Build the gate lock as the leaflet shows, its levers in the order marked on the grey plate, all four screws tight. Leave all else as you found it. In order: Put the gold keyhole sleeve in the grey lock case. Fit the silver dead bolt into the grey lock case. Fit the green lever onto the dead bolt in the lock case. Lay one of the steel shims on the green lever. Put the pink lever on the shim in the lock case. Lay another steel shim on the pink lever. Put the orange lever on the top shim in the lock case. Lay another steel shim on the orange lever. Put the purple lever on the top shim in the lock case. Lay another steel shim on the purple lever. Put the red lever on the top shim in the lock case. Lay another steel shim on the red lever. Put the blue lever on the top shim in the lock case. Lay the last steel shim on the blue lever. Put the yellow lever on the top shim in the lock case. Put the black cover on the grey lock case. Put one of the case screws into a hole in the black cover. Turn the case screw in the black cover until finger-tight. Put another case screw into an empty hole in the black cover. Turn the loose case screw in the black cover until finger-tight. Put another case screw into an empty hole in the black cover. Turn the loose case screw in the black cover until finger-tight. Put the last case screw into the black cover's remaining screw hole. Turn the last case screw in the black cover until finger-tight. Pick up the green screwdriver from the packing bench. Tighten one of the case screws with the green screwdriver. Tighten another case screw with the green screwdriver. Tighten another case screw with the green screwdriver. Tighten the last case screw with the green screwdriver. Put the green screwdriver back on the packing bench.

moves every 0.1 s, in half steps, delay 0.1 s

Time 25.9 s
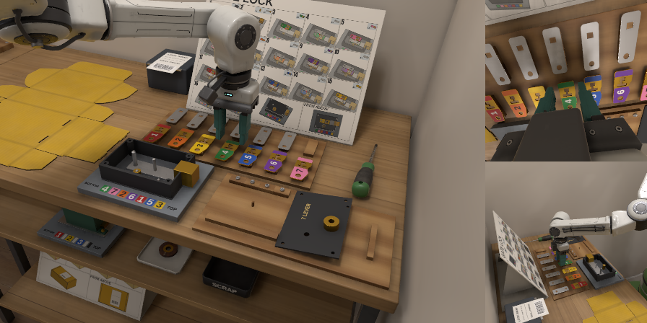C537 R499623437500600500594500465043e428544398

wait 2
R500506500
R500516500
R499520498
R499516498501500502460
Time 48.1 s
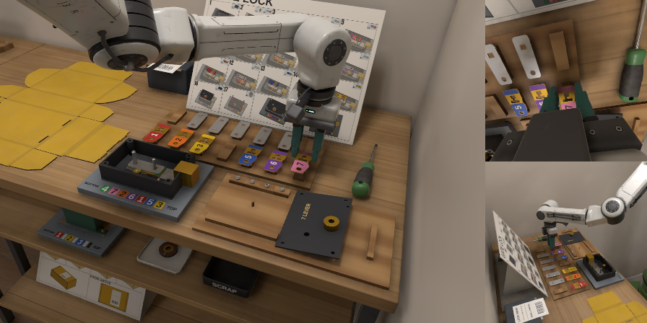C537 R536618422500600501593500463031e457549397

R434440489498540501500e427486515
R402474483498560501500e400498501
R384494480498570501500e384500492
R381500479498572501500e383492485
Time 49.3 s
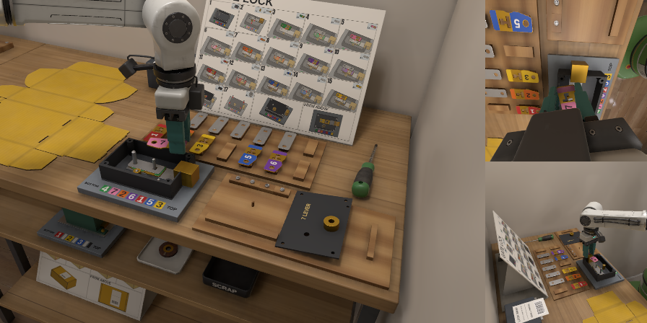C537 R472611411500600500483500402031e397535388

R453518492500530500500
R482522497500512500500
R496518500
hold
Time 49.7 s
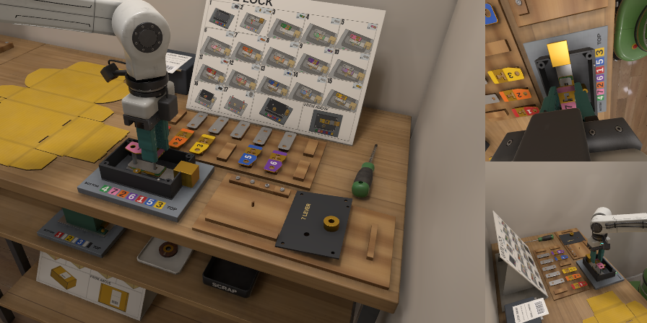C537 R463615410501600500464500407031e388531383

R500500500501500502500
hold
hold
R500504500
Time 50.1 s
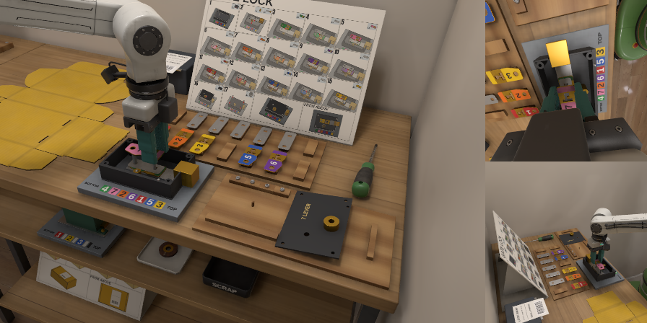C537 R463615410500600501464500407031e388531383

R502512499
R502518499499502498500
R502520499
R500522500500500500500
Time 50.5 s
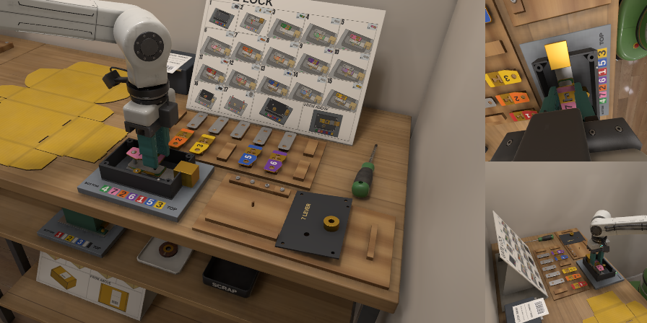C537 R463618410501600500463500407031e389533382

R500522500
R500520500
R500516500500500500511
R500510500
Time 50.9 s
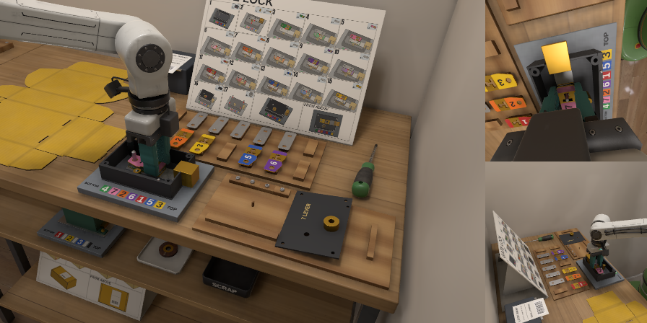C537 R463623410500600500464500407031e390535382

hold
hold
hold
hold
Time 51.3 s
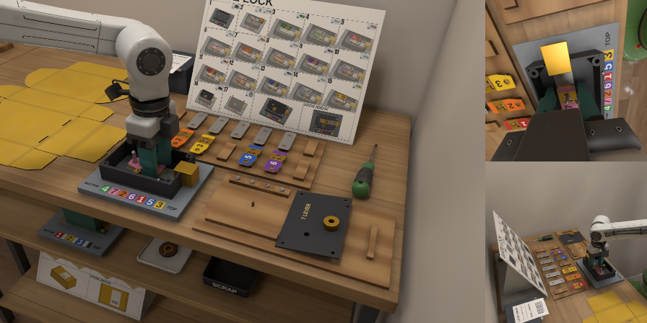C537 R463623410500600500464500407042e390536382

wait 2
R500478500
R501456502500498500496
R505440520500484500500
R512438542500466500500e509480523
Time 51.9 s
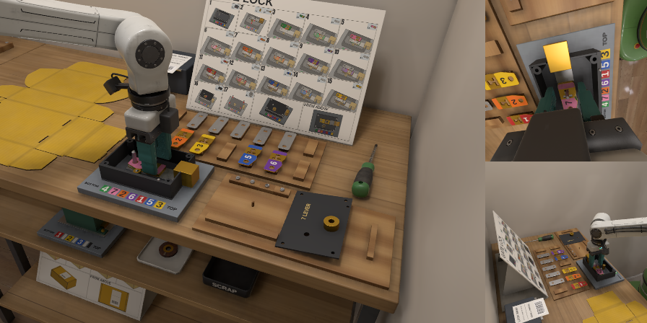C537 R463617410500600500465500406042e389533383

R520458570500446500500
R528484591500430500500
R530498599500422500500
R531500600500420500500
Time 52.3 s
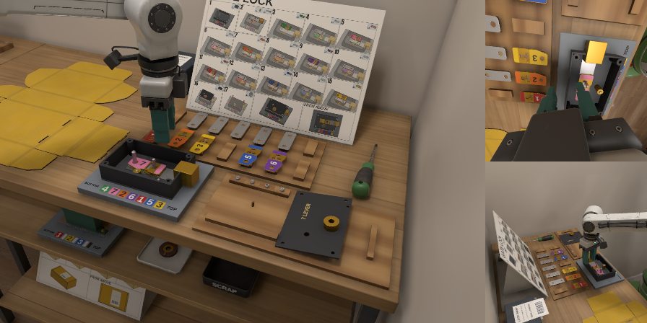C537 R468610426500600500507500400038e398534389

R530500601500420500500e566510539
R530500601500422500500e571502543
R530500601501422502500e576500543
R530502599503422501500e579498540
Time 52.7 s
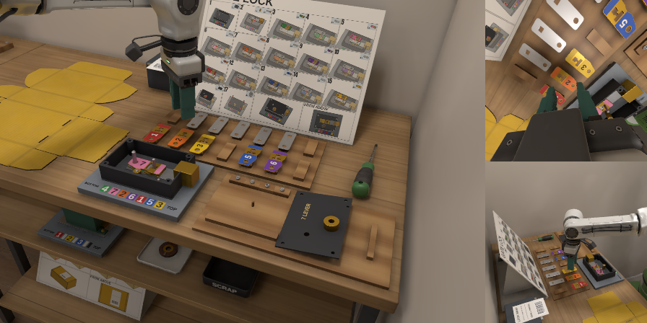C537 R474610448500600499561499421038e413536398

R529506593503426501500e581492537
R524516584503434501500e581490532
R516538556503458501500
R507554526502480499500
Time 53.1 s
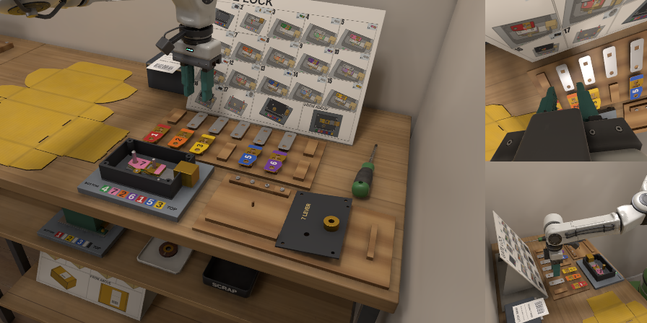C537 R479612464500600499590500456038e426534404

R503550508
R499536503
R498520501
hold
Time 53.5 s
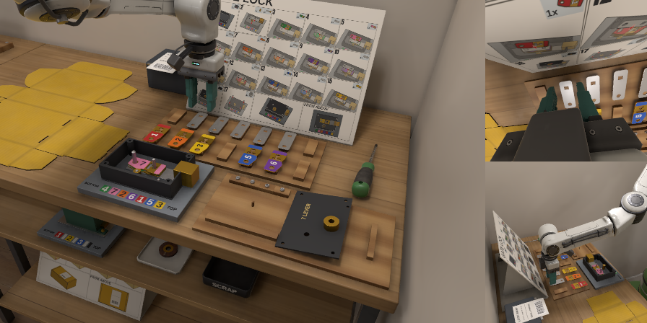C537 R480622468500600500594499465038e434538404

R500500500501500502500
hold
hold
R500506500
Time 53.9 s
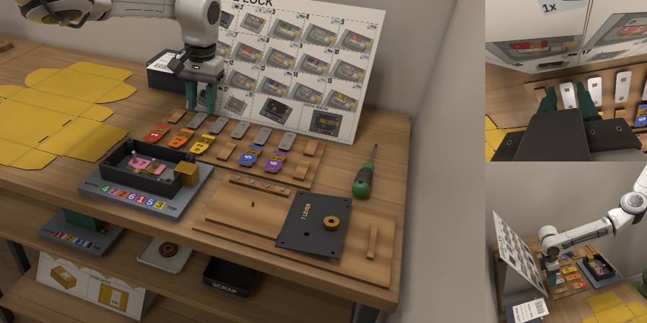C537 R480623468500600500594500465038e434538404

R500516500
R501520497
R501516497500500500462
R500508500
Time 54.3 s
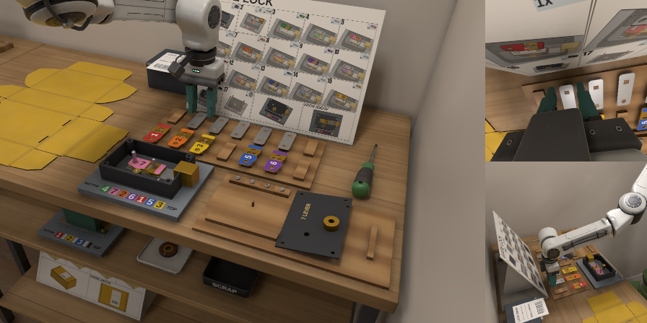C537 R480625468500600500593500464038e436539404

R500502500
hold
hold
hold
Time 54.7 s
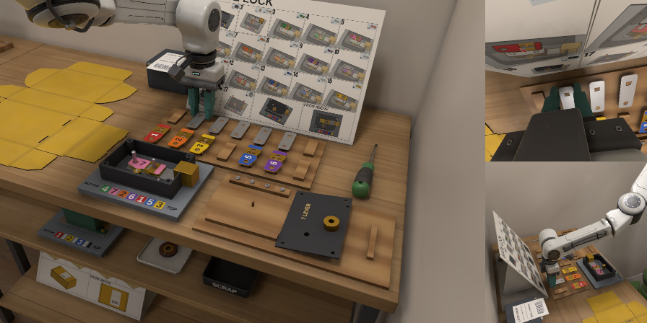C537 R480626468500600500593500464025e436539404

R500496500
R500478500
R499452498500502500500
R495426484500512500500
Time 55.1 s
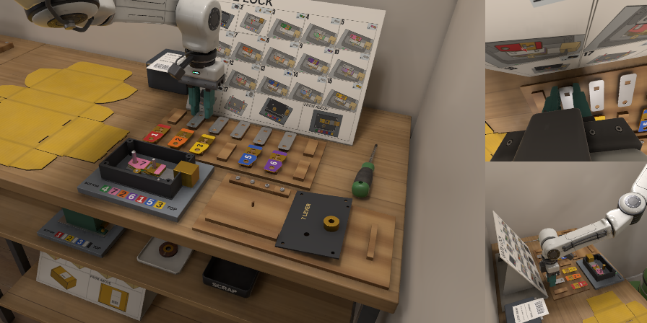C537 R480625468500600500593500464025e436538404

R491418466500526500500e430476496
R481444434499550498500e416488482
R471478407497572499500e410504464
R469496392498582501500e412508456
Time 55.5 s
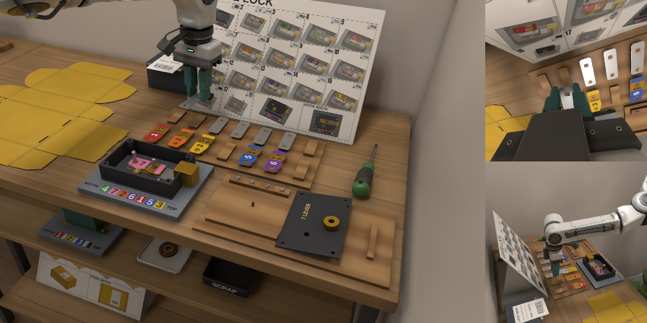C537 R478610461500600501585500447025e421535402

R467500389498586501500e418504454
R467500389498586501500e423496456
R468502391497586499500e429490457
R468502391497586499500e434482461
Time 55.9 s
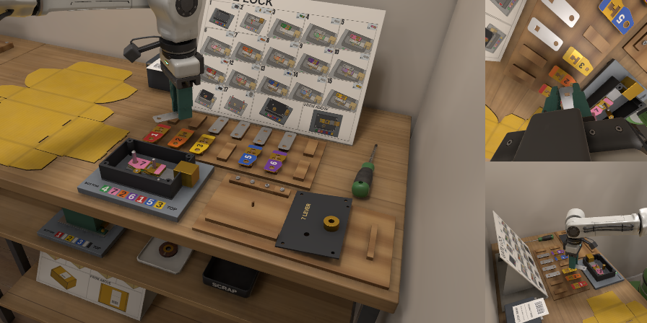C537 R471610438500600501539501408025e404536392

R469500392498584501500
R472502405498574501500
R478508422498562501500
R487520452499538498500
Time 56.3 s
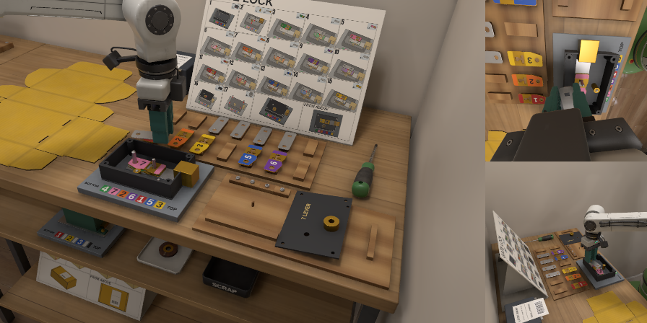C537 R465610416500600500481500402025e391532385

R494526478500516500500
R499520494500504500500
hold
hold
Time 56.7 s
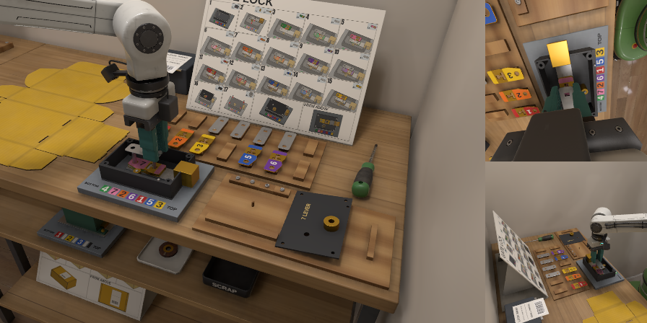C537 R463615410500600500464500407025e389532382

hold
R501504502499500503500
R501510502498500504500
R500516500
R499520498
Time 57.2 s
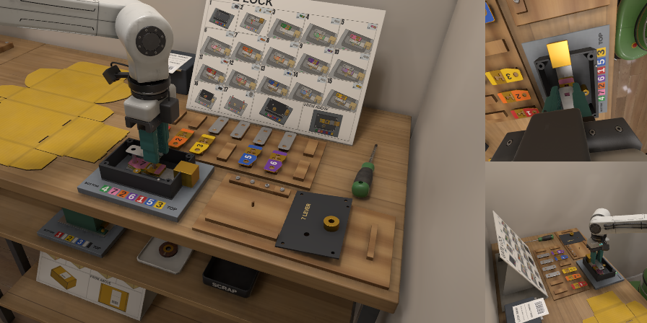C537 R463616410499600499464499407025e390532383

R500522500
R500522500
R500518500
R500516500500500500515
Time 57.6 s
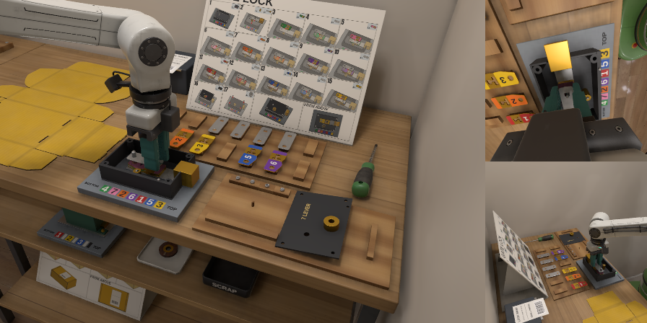C537 R463620410498600499464499407025e391534383

hold
hold
hold
hold
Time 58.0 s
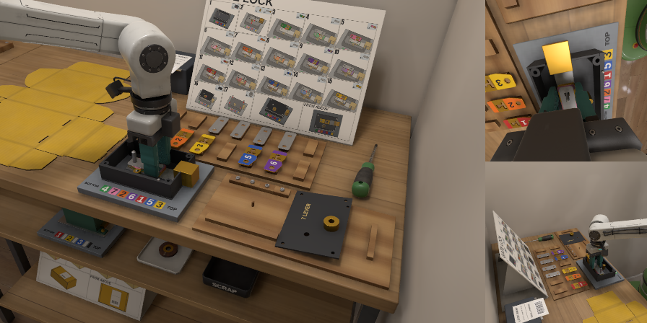C537 R463622410498600499464498407040e391536382

hold
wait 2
R500480500
R501458502500498500503
R504442514501482502500
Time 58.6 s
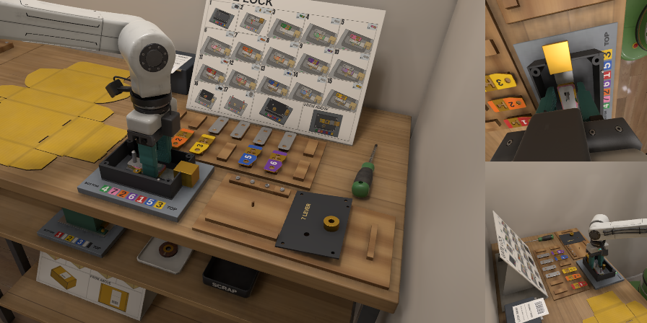C537 R463620410499600499464499407040e390534383

R509442530500464500500
R513462548500444500500
R515486559502430499500
R518498564502422499500e532524513
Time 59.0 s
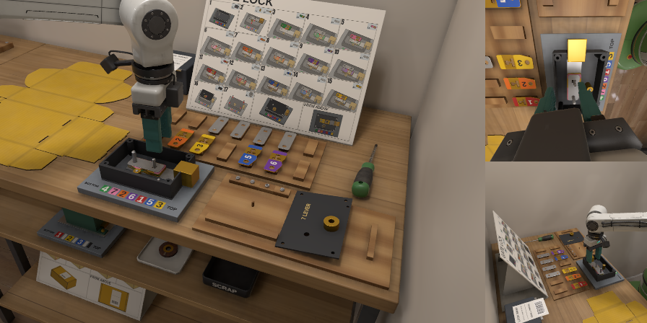C537 R465610416498600499488499401043e391533384

R517500565502422499500
R517500565502422499500
R517500565500422500500
R517500565501422502500
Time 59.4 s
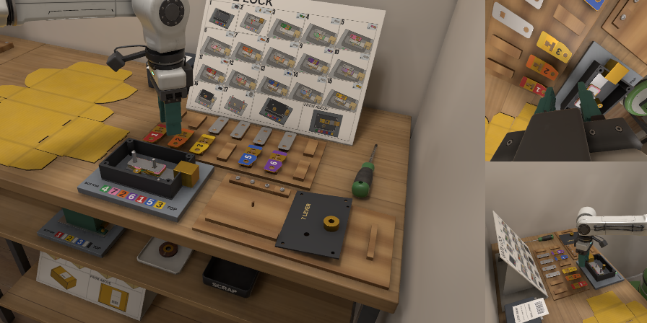C537 R468610430500600499544499410043e399538387

R517502562503424501500e543512520
R515506559503428501500e540508520
R514516553502436499500e541510517
R509536534502460499500
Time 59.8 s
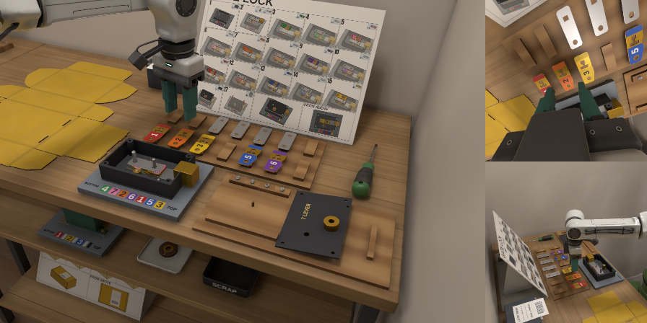C537 R472611444500600499588500452043e410542392

R505552516503482501500
R500550504
R500536500
R499518498500500500500
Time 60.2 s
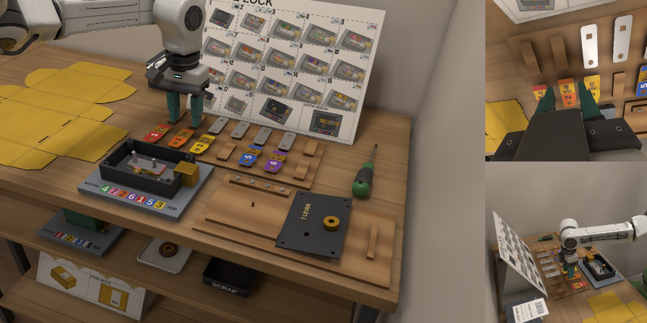C537 R473620448500600500593500464043e414545392

hold
hold
hold
R500500500
R500504500
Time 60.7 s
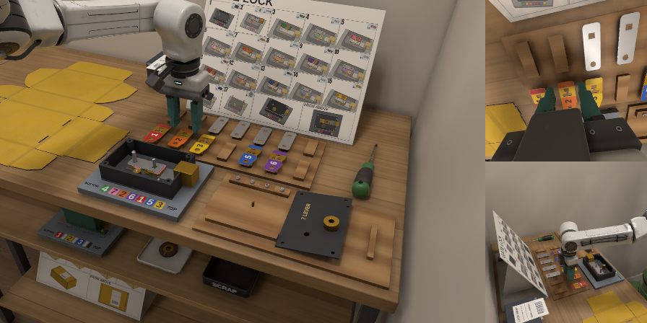C537 R473622448500600500593500465043e415546391

R500512500
R500516500
R502518499
R502514499502500499460
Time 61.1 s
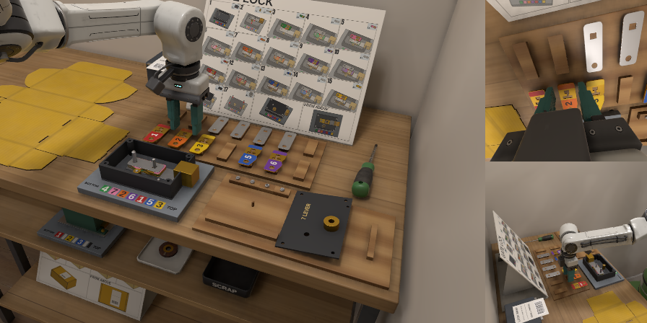C537 R473625448500600500593500464043e416547391

R500506500502500499460
R500500500500500500460
R500498500
R500498500500500500462
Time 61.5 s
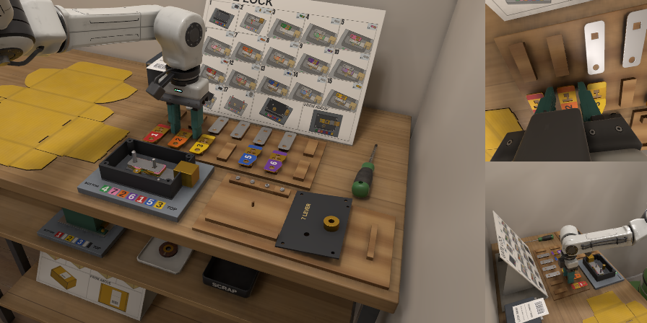C537 R473626448500600500593500464033e416548391

hold
hold
hold
R500486500
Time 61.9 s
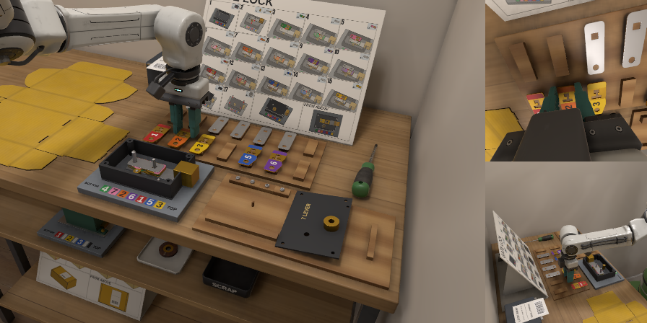C537 R473626448500600500593500465031e416548391

R500464500
R499440494500506500500e475476509
R497420483500518500500e465466508
R491428466498538501500e458470500
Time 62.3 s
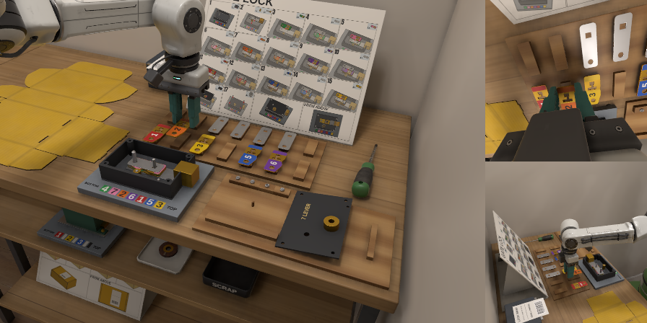C537 R473617447500600501592500461031e413545391

R484462447498562501500e454480486
R482492433498578501500e451488478
R482498429499584498500e450484477
R482500429497586499500
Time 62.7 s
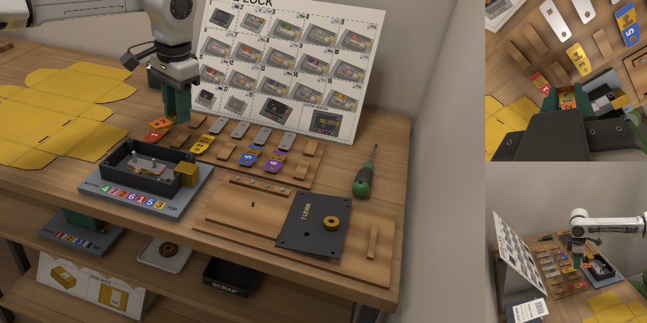C537 R469610433500600501559500419031e401540388

R480500430498584501500
R482500429500584500500
R480500430500584500500
R483502435500578500500e467466492
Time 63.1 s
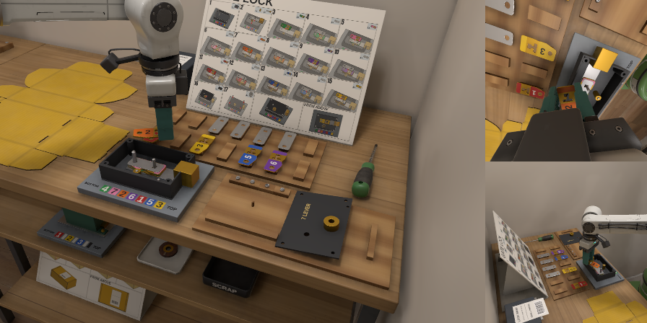C537 R465610418500600501500501400031e392535384

R486504443498566501500
R489512460498548501500
R495522480500526500500
R499524494
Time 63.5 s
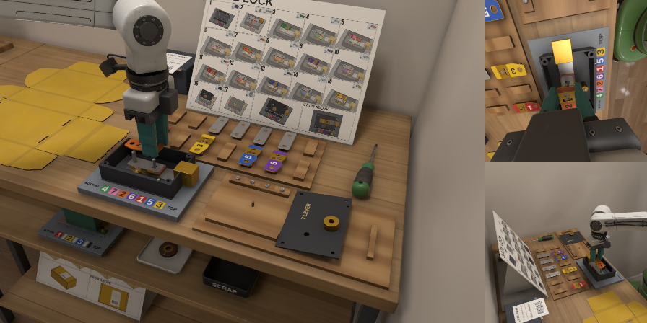C537 R463613410500600500465500407031e388531383

hold
R500502500500500500500
hold
hold
R502502499502498503500
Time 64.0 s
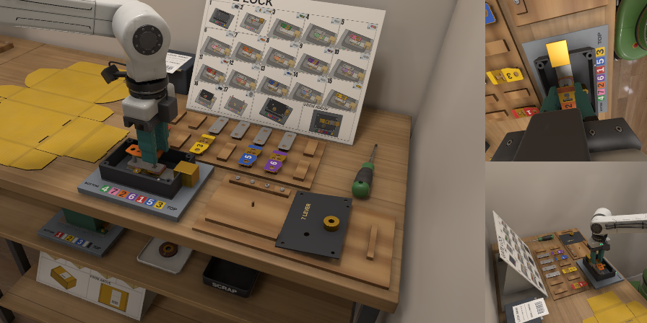C537 R463615410500600500464500407031e388532382

R502506499503498505500
R502512499
R500518500501500502500
R499522498
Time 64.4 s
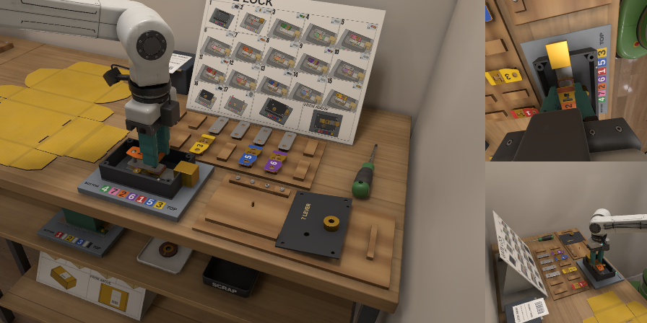C537 R463617410498600502464501407031e390533383

R499524498
R500522500
R502518499500500500511
R502510499
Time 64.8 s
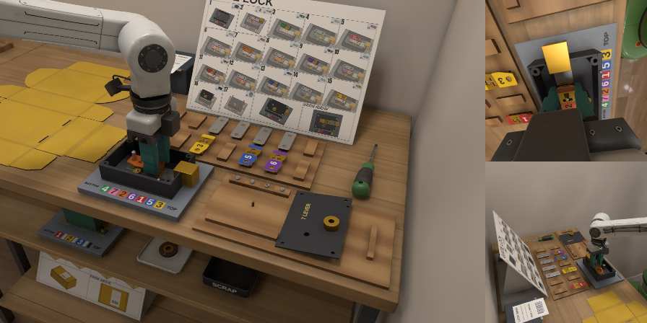C537 R463622409498600502465501407031e391535383

hold
hold
hold
hold
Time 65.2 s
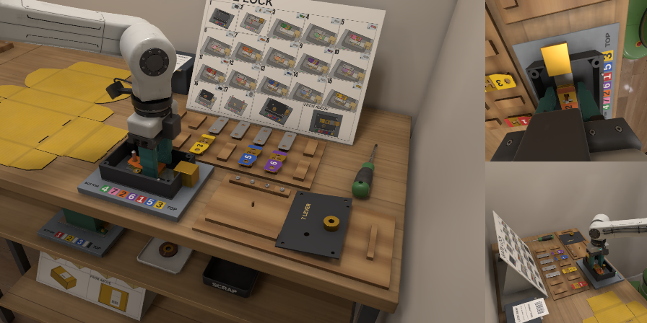C537 R463623409497600502464501407042e391535383

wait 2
R500478500
R502458503500498500496
R511442521500482500500
R524442542500464500500
